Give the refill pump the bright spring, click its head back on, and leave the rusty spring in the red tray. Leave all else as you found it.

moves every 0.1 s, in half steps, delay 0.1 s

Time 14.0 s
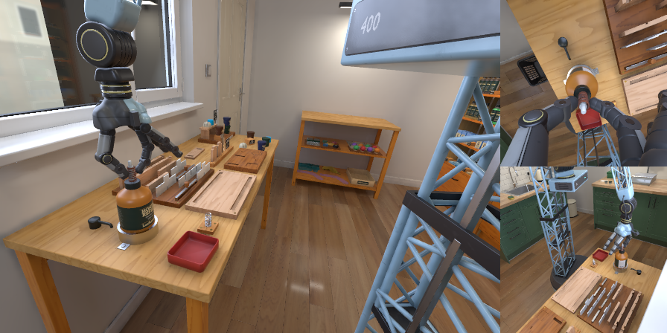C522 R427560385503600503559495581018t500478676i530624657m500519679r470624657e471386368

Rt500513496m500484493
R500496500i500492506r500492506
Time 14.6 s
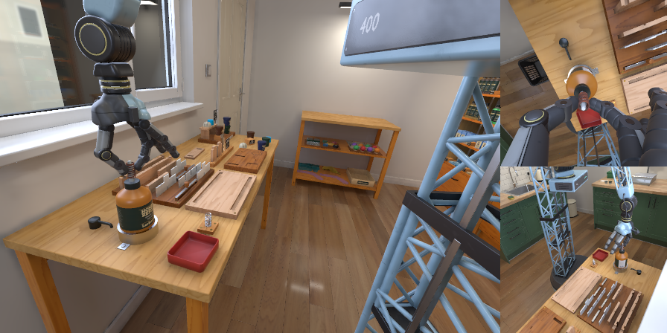C522 R427556384503600503559496581014t500480676i530613666m500518677r470613666e473383368

R514448497500504500500i500492505r500492505e530458490
R529474487500508500500i500492505m500484494r500492505e518472490
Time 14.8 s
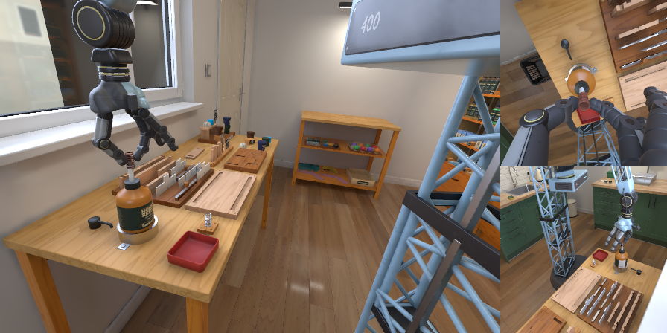C522 R427549385503600504559496581014t500480676i530608669m500518677r470608669e476377367

R553514479501516498500i500492505r500492505e499490486
R571544469501520498500e483506482
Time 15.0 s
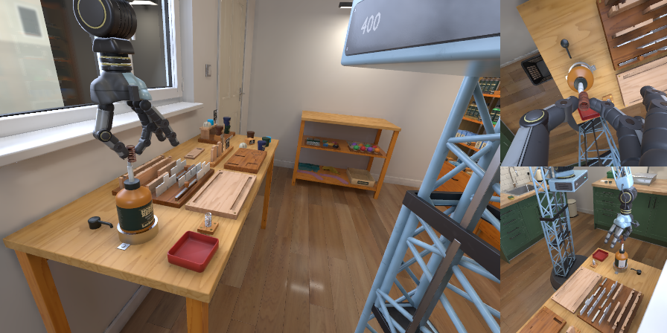C522 R430546384502600504561496579014t500481676i530604672m500518677r470604672e478374366

R583566464500524500500e469522481
R584572463500526500500
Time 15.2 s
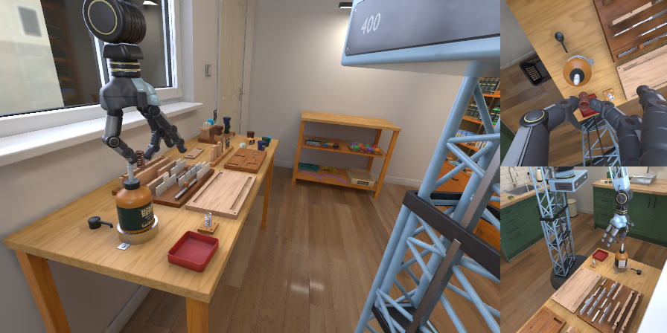C522 R437550381503600504567495574014t500481676i530599675m500518678r470599675e477375364

R585576465500526500500
R579578467500526500500
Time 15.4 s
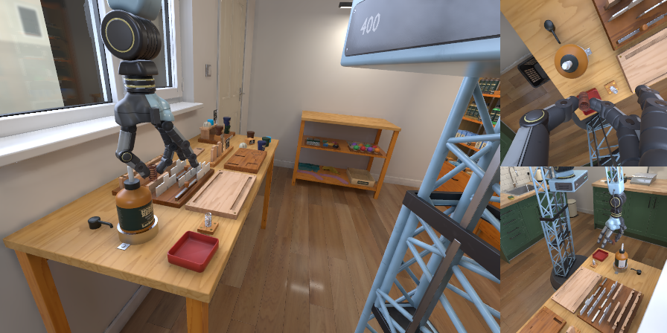C522 R448560376503600503575496566014t500481676i530598675m500518678r470598675e471380361

R578582468501526498500
R576586469501526498500
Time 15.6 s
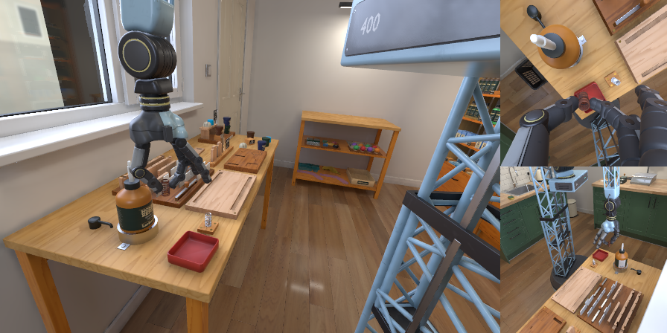C522 R456568373503600503581496559014t500481676i530598675m500518678r470598675e466386361

R570588470500524500500
R561586474500524500500
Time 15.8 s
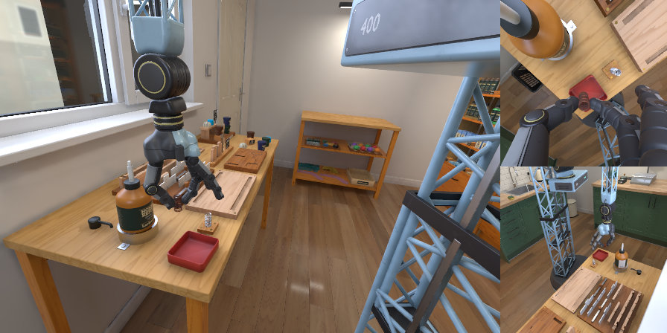C522 R462575370504600502585495553014t500481676i530598675m500518678r470598675e463390360

R544572482500520500500
R523554489500514500500
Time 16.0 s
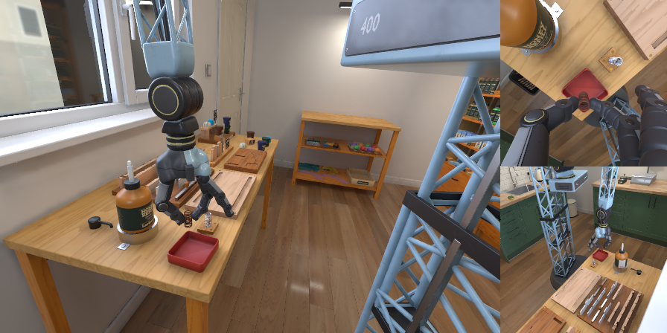C522 R468584368504600502589496546014t500481676i530598675m500518678r470598675e459399362

R508530495
R503510499
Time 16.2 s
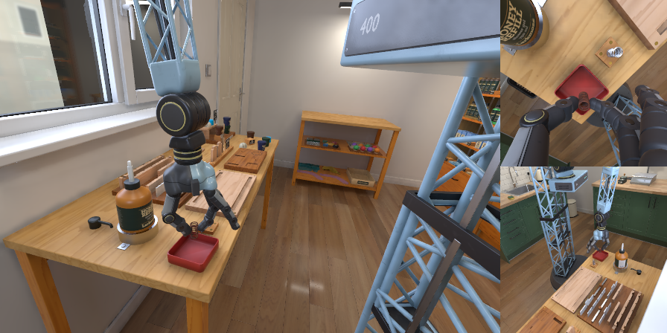C522 R471591366504600501592496540014t500481676i530598675m500518678r470598675e456407363

hold
hold
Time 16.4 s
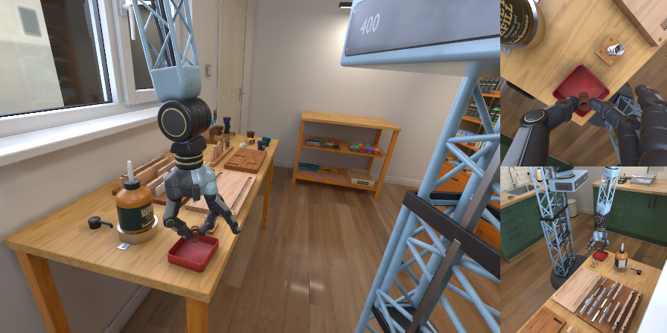C522 R471591366504600502592496540014t500481676i530598675m500518678r470598675e456407363

R498514499
R497528498e483530489
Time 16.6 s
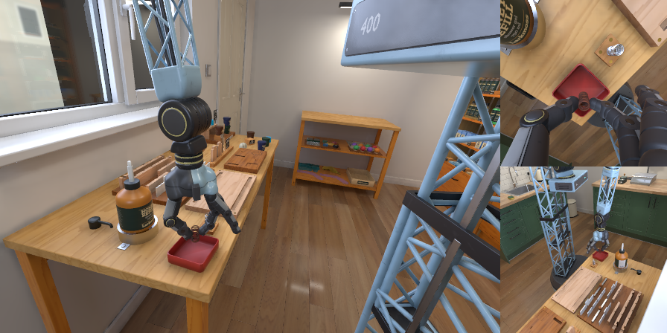C522 R471591366504600502591496540014t500481676i530598675m500518678r470598675e456408363

R498538499e480542490
R498536499e484538495
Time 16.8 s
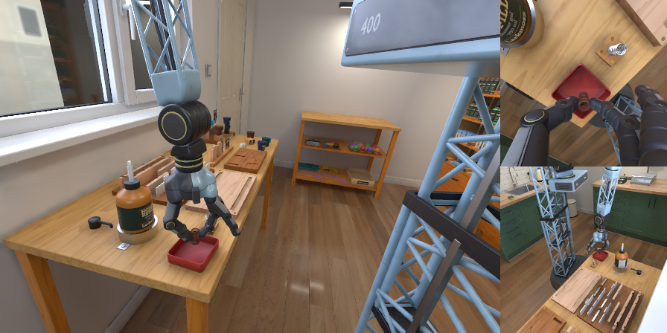C522 R471595366504600501591496540014t500481676i530598675m500518678r470598675e454412362

R501530498e490532501
R500520500e494522501
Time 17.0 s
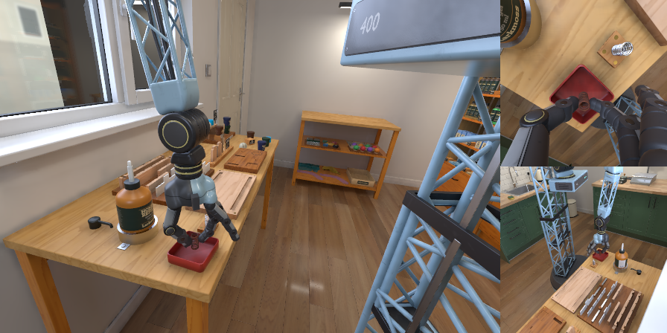C522 R471599366504600501591495540014t500481676i530598675m500518678r470598675e453416362

R498510499e497510501
Re501504503
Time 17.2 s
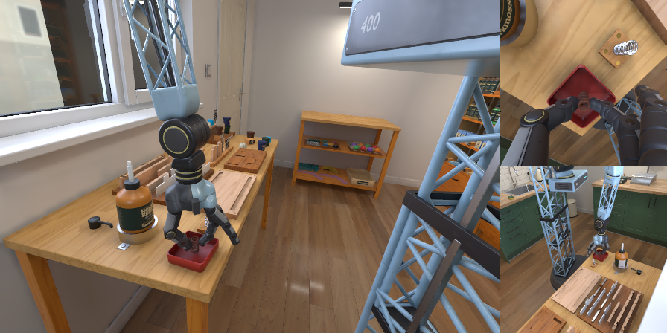C522 R471601366504600501591496540014t500481676i530598675m500518678r470598675e453417363

hold
hold
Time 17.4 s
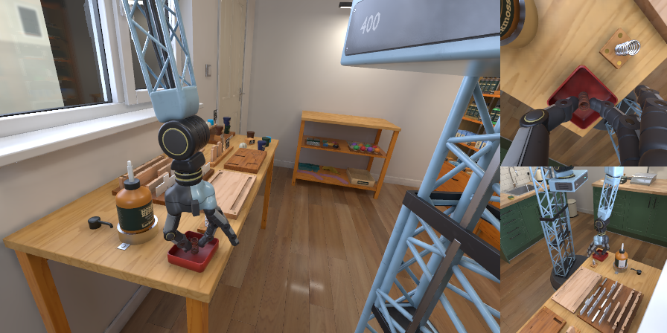C522 R471601366504600502591496540014t500481676i530598675m500518678r470598675e453417363

R500502500t500508497m500487495
Rt500503499m500496498
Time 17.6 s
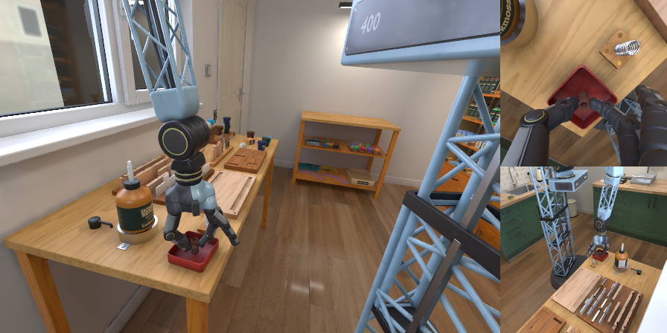C522 R471601366504600502591496540014t500481676i530598675m500518678r470598675e453417363

Rt500499500m500501500
hold
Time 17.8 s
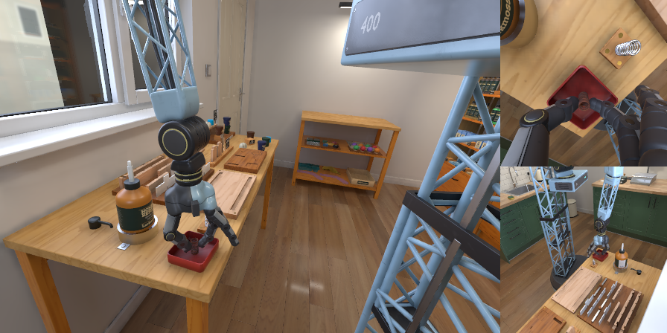C522 R471601366504600502591496540016t500480676i530598675m500520678r470598675e453417363

Rt500499500
Rt500499500m500500499
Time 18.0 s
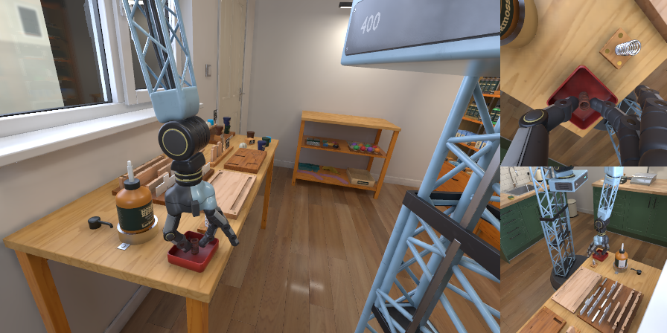C522 R471601366504600502591496540018t500479676i530598675m500520678r470598675e453417363

Rt500497500m500502500
R500498500t500492500i500509495m500507500r500509495
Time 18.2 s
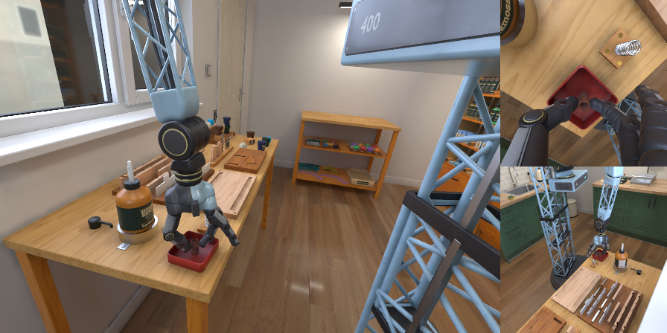C522 R471601366504600502591496540019t500479676i530598675m500521678r470598675e453417363

R500484500t500488500i500515491m500510500r500515491
R501470503t500491500i500516490m500508500r500516490
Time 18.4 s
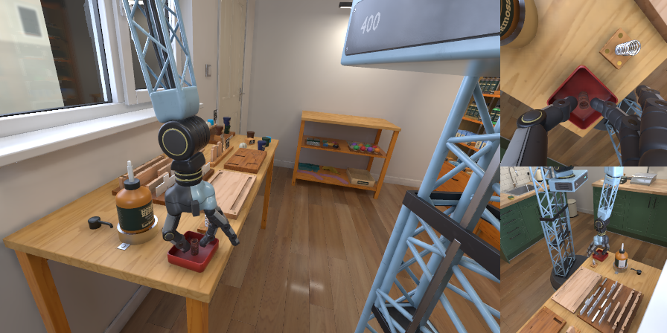C522 R471600366504600502591496540029t500473676i530605672m500526678r470605672e453416363

R504460517i500514490m500504500r500514490
R507460535i500512491r500512491
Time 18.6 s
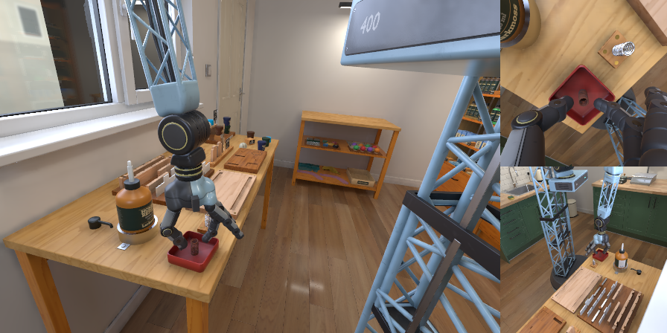C522 R471596367504600502591496540038t500469676i530614666m500530678r470614666e455412364

R512466561i500510492r500510492
R516472585i500507494r500507494
